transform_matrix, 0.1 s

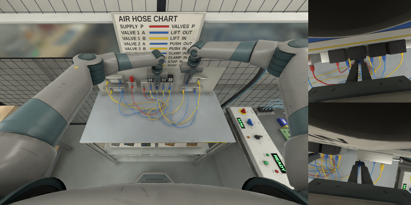R 735 -229 173, 13 -1 -99, 1 -100 1, 11. L 734 -24 125, 13 -2 -99, 0 -100 2, 11. Base. Head 0 53. Camera 133 -2 736, 60 0 -80, 0 -100 0
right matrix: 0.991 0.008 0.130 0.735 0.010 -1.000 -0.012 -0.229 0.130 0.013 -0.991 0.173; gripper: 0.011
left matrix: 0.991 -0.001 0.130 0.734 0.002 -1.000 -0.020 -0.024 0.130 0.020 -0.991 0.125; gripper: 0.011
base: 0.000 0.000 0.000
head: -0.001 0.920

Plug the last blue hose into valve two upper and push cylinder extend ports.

right matrix: 0.991 0.010 0.133 0.734 0.011 -1.000 -0.010 -0.229 0.132 0.012 -0.991 0.173; gripper: 0.000
left matrix: 0.992 0.000 0.128 0.732 0.002 -1.000 -0.018 -0.023 0.128 0.018 -0.992 0.125; gripper: 0.000
